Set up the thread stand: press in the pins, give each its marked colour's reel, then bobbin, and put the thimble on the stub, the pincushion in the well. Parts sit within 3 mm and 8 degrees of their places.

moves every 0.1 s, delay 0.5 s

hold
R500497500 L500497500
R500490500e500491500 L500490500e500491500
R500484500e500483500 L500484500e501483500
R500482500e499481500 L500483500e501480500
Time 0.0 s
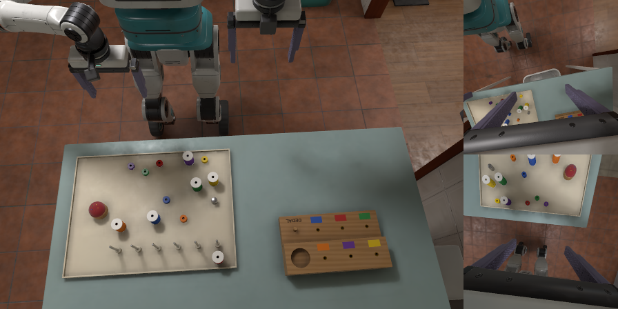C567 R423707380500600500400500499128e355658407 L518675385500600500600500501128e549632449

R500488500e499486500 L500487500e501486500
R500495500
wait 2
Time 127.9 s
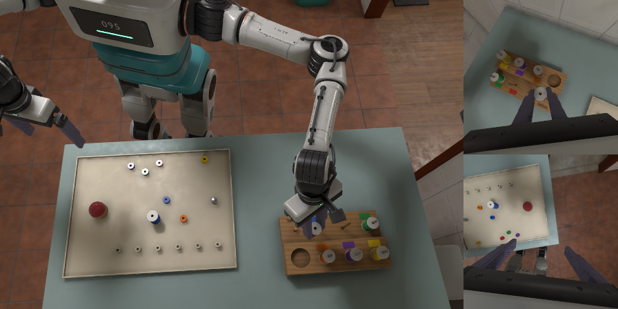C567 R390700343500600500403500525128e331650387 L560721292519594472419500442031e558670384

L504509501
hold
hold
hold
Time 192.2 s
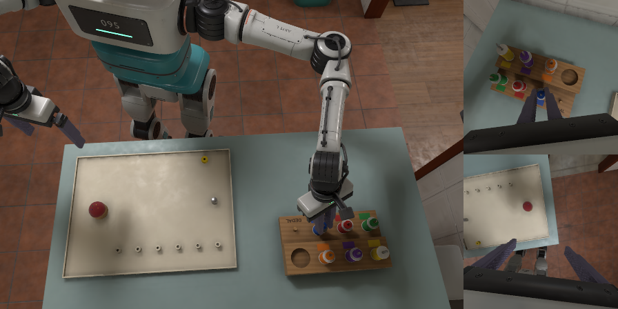C567 R390700343500600500403500525128e331650387 L562737294518594471414500449020e560675388

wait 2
L500490500
L499481501
L493481505
L486487510500499500500
L474494518499497500500
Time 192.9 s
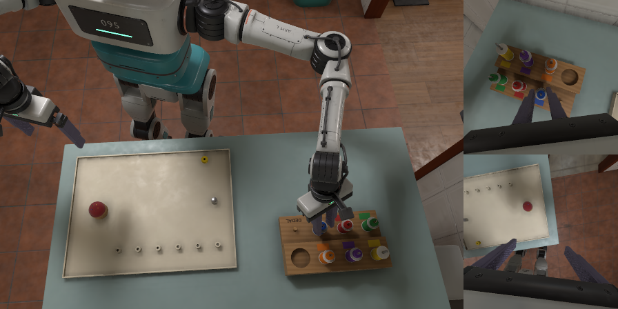C567 R390700344500600500403500525128e331650387 L562737294518594471414500449031e560675388

L462500525499495499500
L456505529499495499500
L455508530499495500500
L456510531500494500500
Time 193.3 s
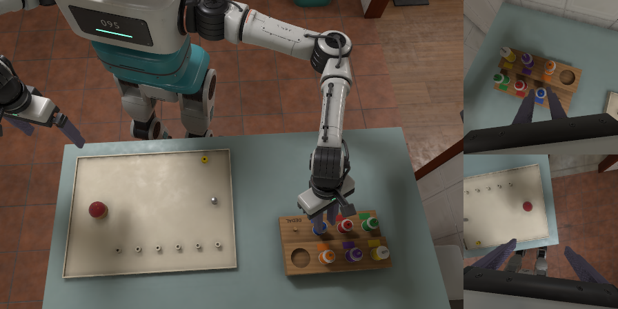C567 R390700344500600500403500525128e331650387 L560730296518594471414500449031e561674389

L455510531500494499500
L455510530500495499500
L455510530500495500500
Re500501500 L455511531500495500500e492496480
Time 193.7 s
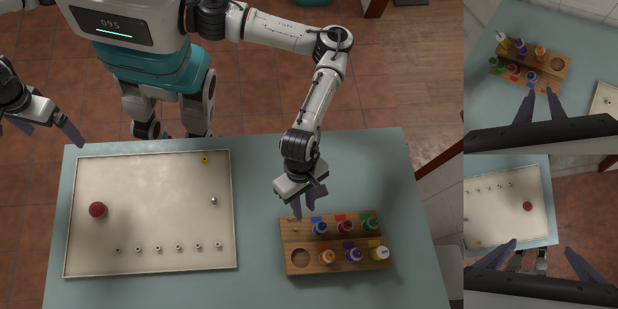C567 R390700344500600500403500525128e331650387 L543731306521593470418500443031e563675394

L455511530500495500500
L456509529499495500500
L456511531500495499500
L455511530500495499500
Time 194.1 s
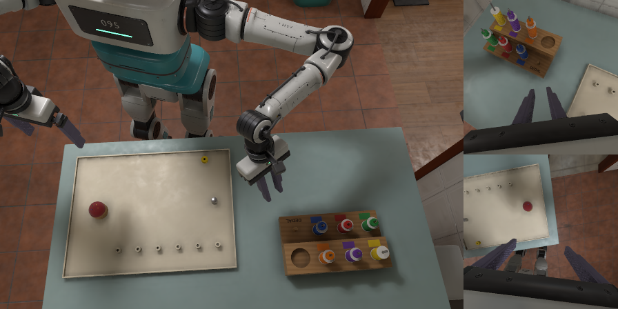C567 R390700344500600500403500525128e331650387 L524735320525592470423500436031e561675390

L455511529500494500500
L458513529500494500500e456499453
L462514526500495500500
L474515518500497500500
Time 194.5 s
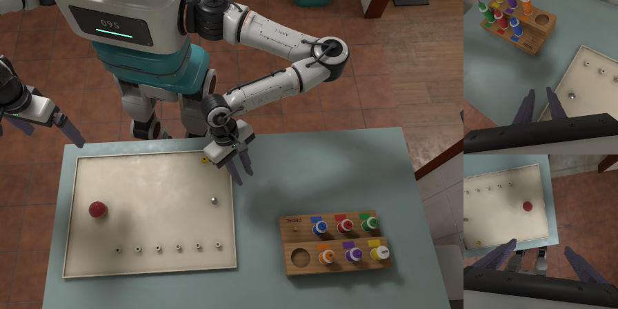C567 R390700344500600500403500525128e331650387 L504739333528591471428500431031e554673376

L486514510
L495508503500499501500
L499503501
hold
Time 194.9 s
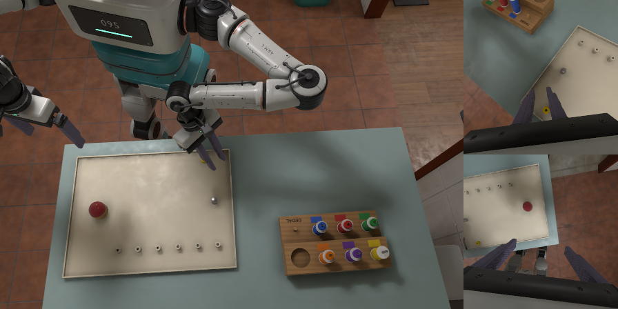C567 R390700343500600500403500525128e331649386 L485744346532591472433500425031e536673356

hold
L499505500
L500511500
L500513500
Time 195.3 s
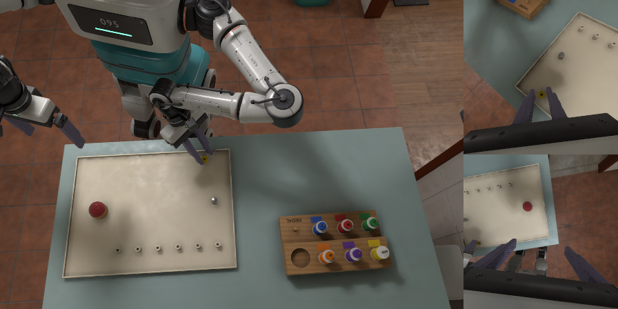C567 R390700344500600500403500525128e331649387 L480749350532591472435500424031e531676352

L500511500
L500506500
L500502500
hold
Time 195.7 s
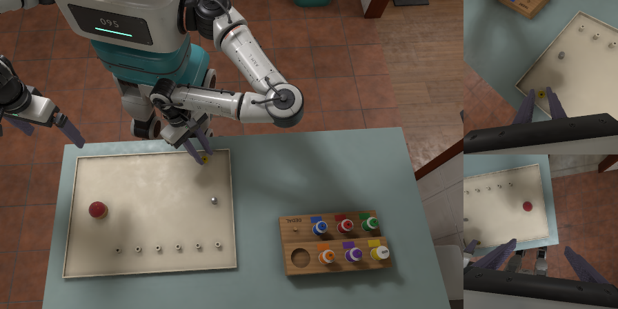C567 R390700344500600500403500525128e331649387 L480751350532591473435500424031e530677352

L500500500500500500485
hold
hold
hold
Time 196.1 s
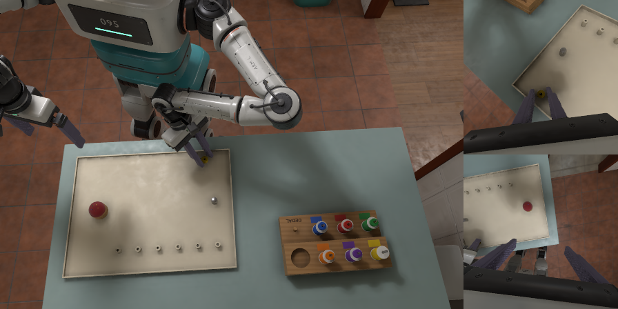C567 R390700344500600500403500525128e331649387 L480754350532591473435500424031e530679352

hold
hold
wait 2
L503491498
L508481495
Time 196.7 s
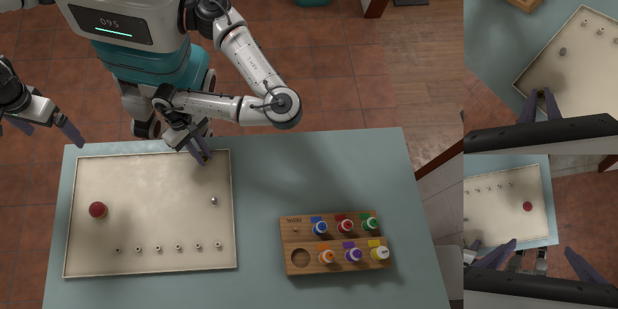C567 R390700344500600500403500525128e331649387 L480754350532591473435500424019e530679352

L520476488500501500500
L533475480500502500500
L540478475500502500500
L543483473500502499500
L544487473500502499500
L545488472499502499500
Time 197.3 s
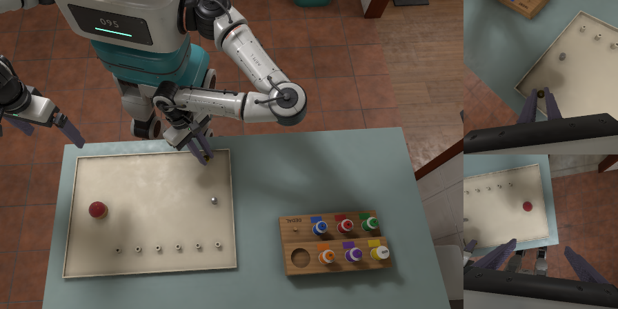C567 R390700343500600500403500525128e331649387 L484748347532591472435500424019e536675356

L546489472499503499500
L545489472
L544489473499502500500
L544490473499503500500
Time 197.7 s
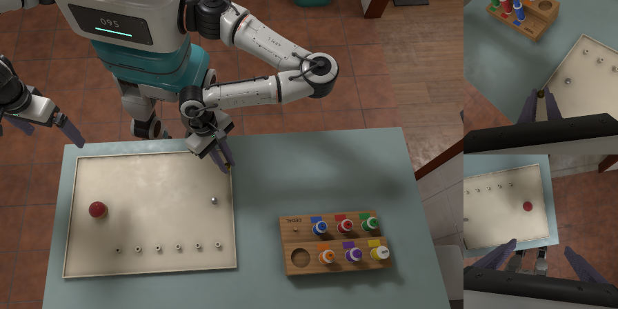C567 R390700344500600500403500525128e331649387 L502740336531591472432500426019e554672375

L545490473500503499500
L545490472500502499500
L544490472499502500500
L544490472499503499500
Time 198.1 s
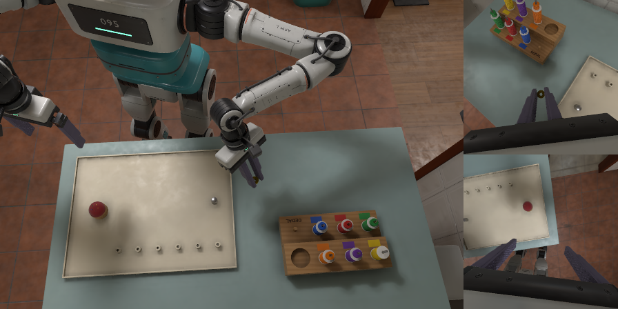C567 R390700343500600500403500525128e331649387 L522735324530591471430500428019e561674390

L545490473
L544489472500502499500
L544489472500503500500
L544490472499503500500
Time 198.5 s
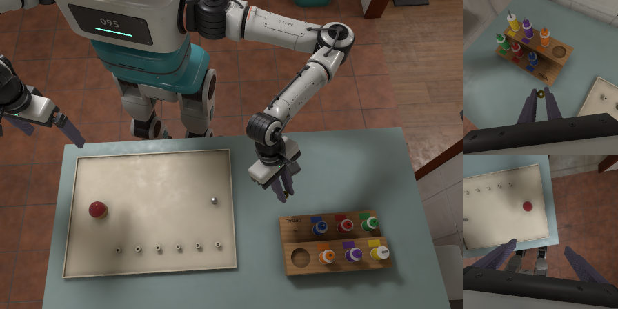C567 R390700343500600500403500525128e331649387 L542731311528591470428500431019e563674395

L544490472499502499500
Re500500500 L543490471499502499500e491492478
L543491471499502499500
L543490471499502499500
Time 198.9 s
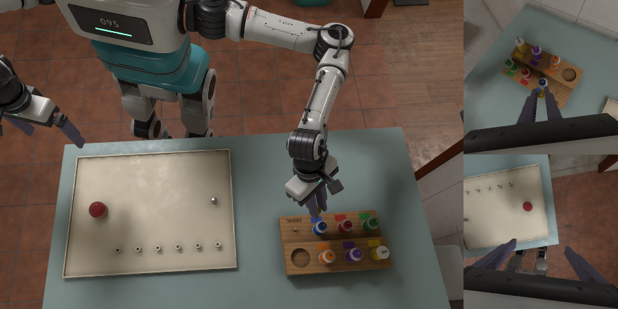C567 R390700343500600500403500525128e331649387 L562726300527591469425500434019e562673392

L537494475500502499500
L530497479499502499500
L524500482
L516504487500501499500
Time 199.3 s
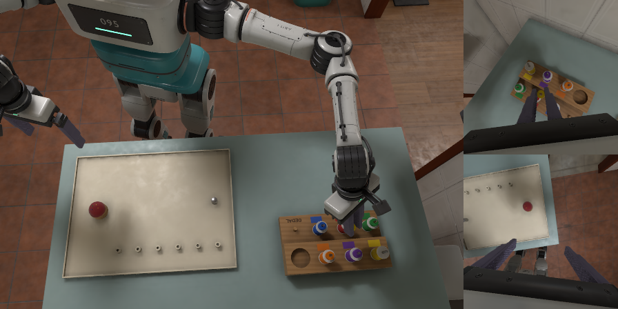C567 R390700343500600500403500525128e331649387 L584721286526591468423499436019e558671383

L508507492
hold
L500501498
hold
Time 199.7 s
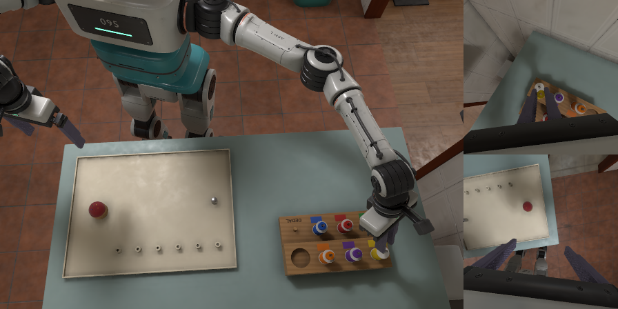C567 R390700344500600500403500525128e331649387 L596720279525591467422499438019e549668369

hold
hold
L499502500499500500500
L499504500
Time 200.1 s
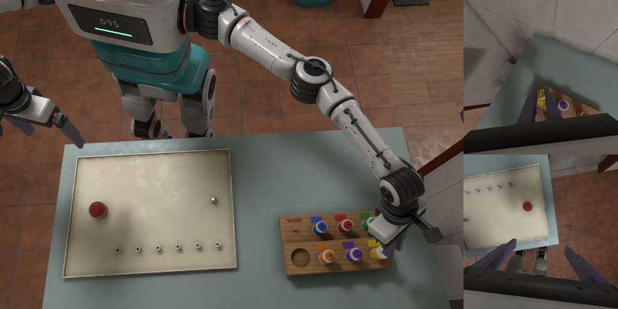C567 R390700344500600500403500525128e331649387 L599722277526591467421500438019e545668364

L499506500
L499506500500501500500
L500506500
L500506500500500500500
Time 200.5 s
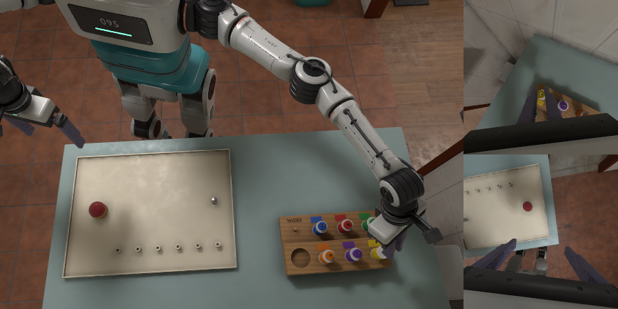C567 R390700343500600500403500525128e331649387 L598722277526591467421500438019e546668365

hold
hold
hold
L500508500
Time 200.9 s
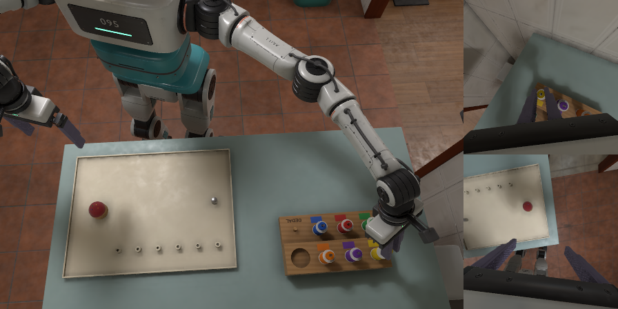C567 R390700344500600500403500525128e331649387 L598725277526591466421500439019e547670366

L500514500
L501512500
L500505500500500500511
hold
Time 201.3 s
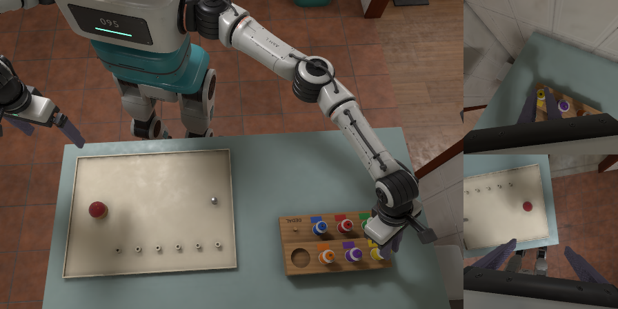C567 R390700344500600500403500525128e331649387 L598726277526591466421500439019e547670366

L500500500
hold
hold
hold
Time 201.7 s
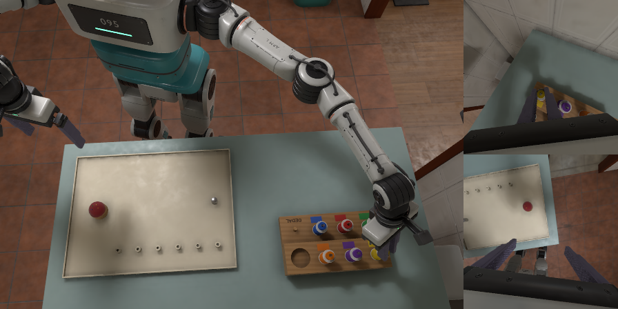C567 R390700344500600500403500525128e331649387 L598730277526591466421500439019e547672367

L500490500
L499480500
L492477503
L483479506500501500500
L472487511501502500500
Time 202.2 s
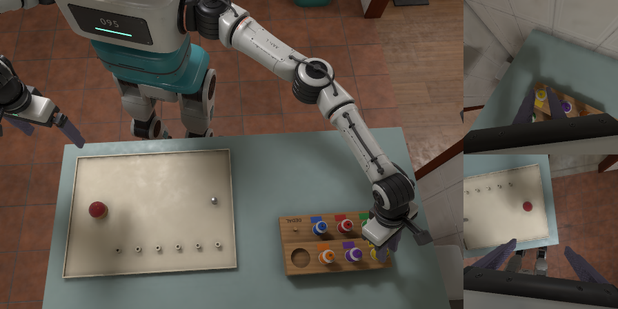C567 R390700344500600500403500525128e331649387 L598730277526591466421500439030e547672366

L462496514501503501500
L455502516501504501500
L452506518501504501500
L450510518502504501500
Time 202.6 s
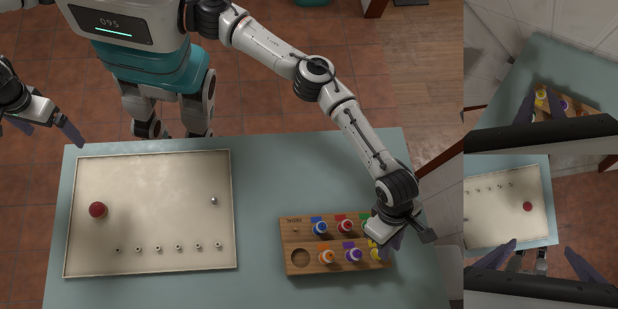C567 R390700343500600500403500525128e331649387 L596723277526591466421500439030e550669370

L450512518502504502500
L451512517502504502500
L451512517502504501500
L451513518501503501500
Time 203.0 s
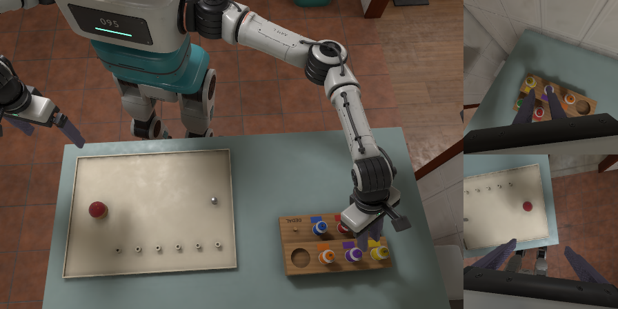C567 R390700344500600500403500525128e331649386 L579721283524591466418500443030e558671382

L451513518501503502500
L451512518502504502500
Re500501500 L451512517502504501500e497497494
L451512517502504501500
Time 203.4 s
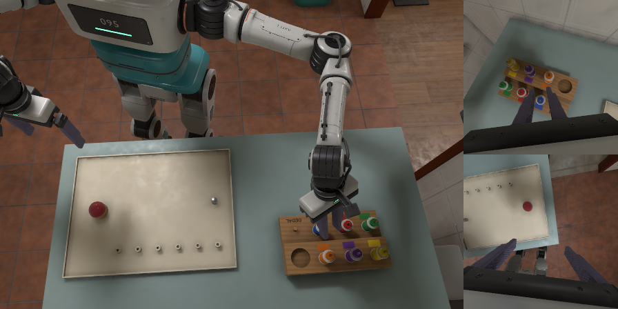C567 R390700344500600500403500525128e331649386 L557725291522592466415501448030e560673387

L451511517501504502500
L452513518502504501500
L451512517502504501500
L451513517502504501500
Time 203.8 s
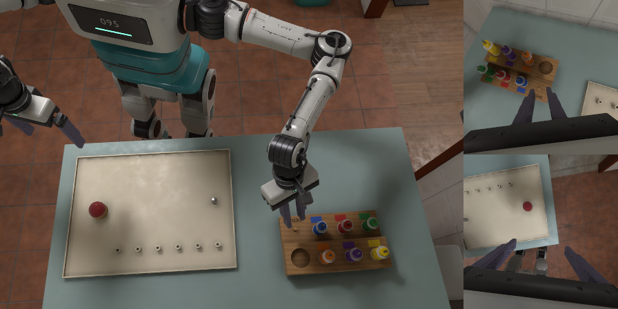C567 R390700344500600500403500525128e331650386 L536731299519592466412501452030e560673387

L452513517501504501500e486496478
L455514517501503501500
L458515515501503501500
L470516511
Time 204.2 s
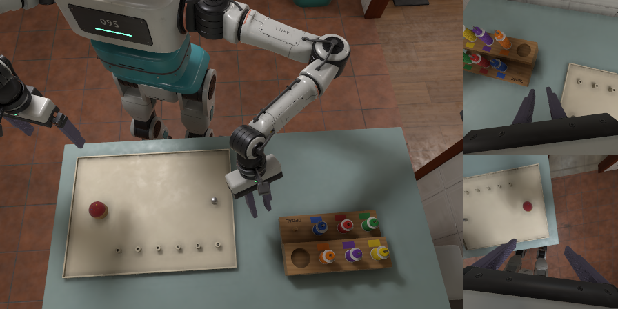C567 R390700344500600500403500525128e331650386 L515736307516593467410501457030e557672380

L483514506501501501500
L493509502
hold
hold
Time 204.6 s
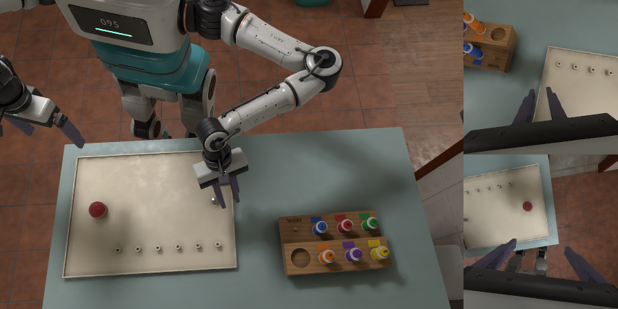C567 R390700344500600500403500525128e331650386 L492743315514594467407501463030e550671370

hold
L501508500500501501500
L502516501
L502518501
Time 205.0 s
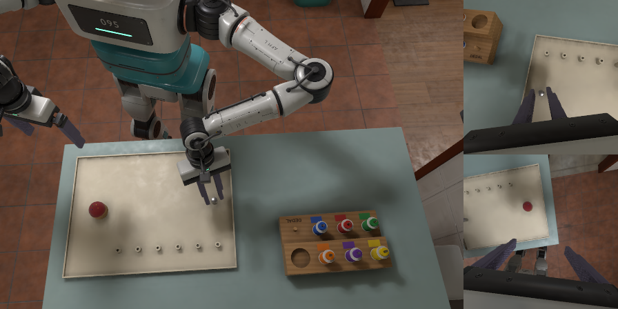C567 R390700344500600500403500525128e331650386 L487747317513594468407500463030e547672367

L500515500
L500509500
L500503500
hold
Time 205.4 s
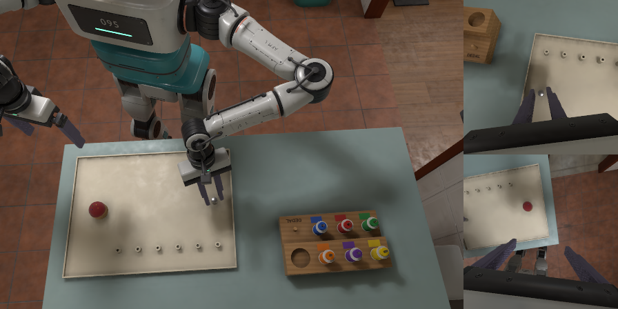C567 R390700344500600500403500525128e331650386 L488750317512594468407500464030e548674367

L499500500500500500483
hold
L500500500
hold
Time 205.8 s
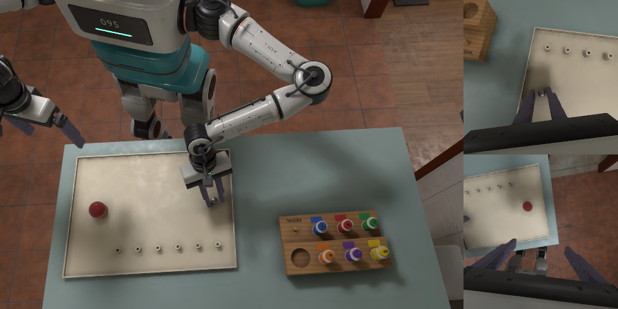C567 R390700344500600500403500525128e331650386 L488754317512594468407500464030e548675367

hold
hold
L500500500500500500495
hold
hold
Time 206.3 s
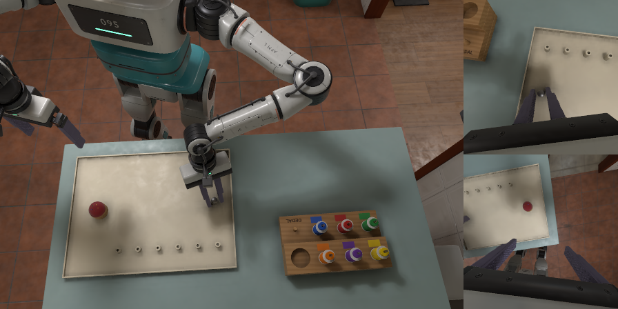C567 R390700344500600500403500525128e331650386 L488754317512594468407500464018e547675367

L505493498
L512485495
L526483490
L540484485500499500500
L547485482500498500500
L549488481500498499500
L550489480500498499500
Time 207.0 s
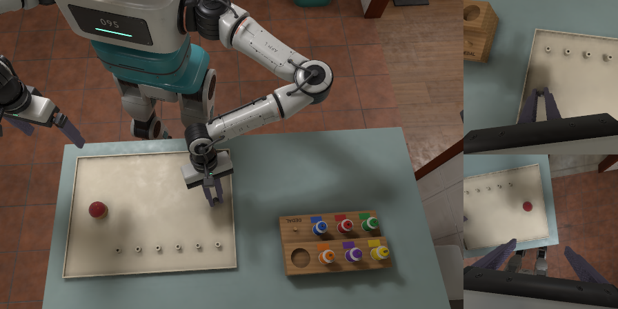C567 R390700343500600500403500525128e331650386 L490751316512594468407499464018e549674369

L550490481
L550491481499498500500
L550493481499498499500
L548495481500498499500
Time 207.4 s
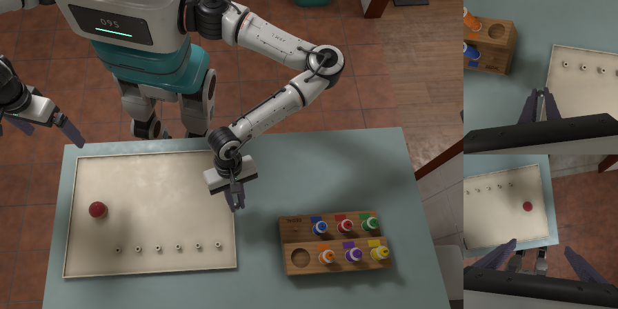C567 R390700344500600500403500525128e331650386 L512744307513594469408500462018e556674380

L543498483
L529503489
L515506494
L506505498
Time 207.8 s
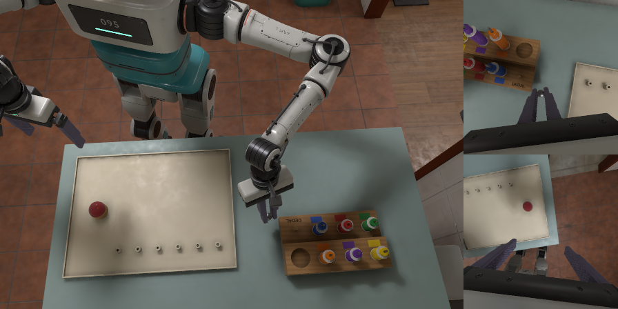C567 R390700344500600500403500525128e331650386 L531741300513594469408499460018e560674386

L501502499
hold
hold
hold
